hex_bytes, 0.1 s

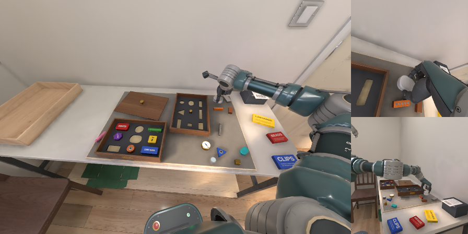R 255 450 538, 0 100 0, 47 0 88, 22, tips 15 21 124, 16 72 126, 6 44 64, -10 41 57, -22 41 52. Base. Head -14 49. Camera 510, 0 76 65, 100 0 0

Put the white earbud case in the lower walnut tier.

87D7417998018027D8EBC800800800800800800800800800800800800800800800800800800800800
